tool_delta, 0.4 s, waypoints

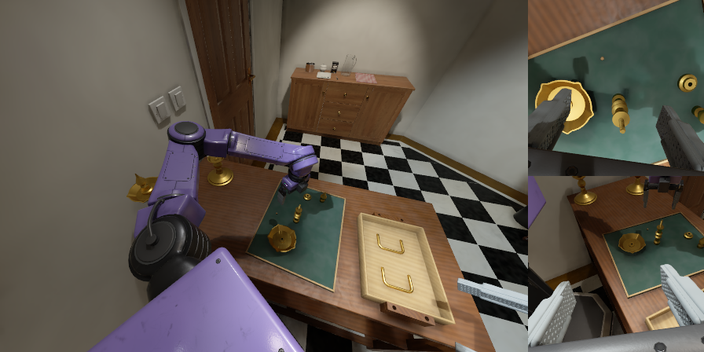R 334 369 32, -65 55 53, 58 -9 81, 94. L 107 563 436, -6 99 10, 81 -1 59, 94. Base. Head 48 46. Camera 739, 0 72 69, 100 0 0

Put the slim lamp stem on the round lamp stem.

R501500501 L456518511501486498500 B500500500
